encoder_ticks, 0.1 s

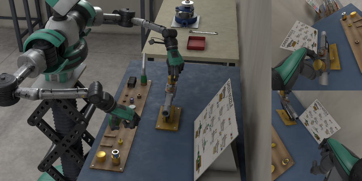R joints 94 101 -93 114 98 -53 -15, 412 -409 1045, 0 -1 -100, 90 43 0, 27, tips 16 17 107, 16 76 107, 6 44 74, -10 40 66, -21 39 60. L joints 70 49 -70 91 93 -58 -28, 525 129 986, -2 -3 -100, -45 89 -2, 33, tips 16 -23 124, 24 -71 126, 6 -71 125, -10 -40 60, -21 -40 54. Torso joints 328. Base. Camera 732 -1568 1969, -19 83 -53, 98 21 -3
3116,3195,992,3347,3163,1449,1872,27,16,17,107,16,76,107,6,44,74,-10,40,66,-21,39,60,2839,2602,1246,3085,3110,1386,1727,33,16,-23,124,24,-71,126,6,-71,125,-10,-40,60,-21,-40,54,328,0,0,2048

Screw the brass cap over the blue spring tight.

3116,3194,992,3347,3163,1449,1873,27,16,18,107,16,76,107,6,44,74,-10,41,66,-21,39,60,2854,2500,1276,2903,3248,1199,1350,18,16,-53,114,22,-54,121,6,-57,120,-10,-41,57,-21,-40,52,328,0,0,2048
